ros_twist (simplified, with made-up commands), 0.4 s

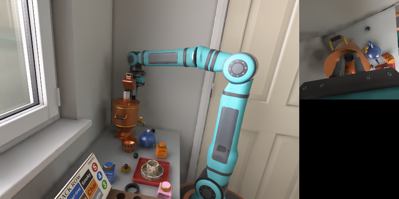R 605 1 243, 0 0 -100, -96 -30 0, 25. Camera -66 806 558, 54 -79 -30, -81 -58 8

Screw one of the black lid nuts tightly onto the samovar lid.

twist: {linear: {x: 0.000, y: 0.001, z: -0.003}, angular: {x: 0.01, y: 0.00, z: -2.06}}
gripper: {position: 0.000}
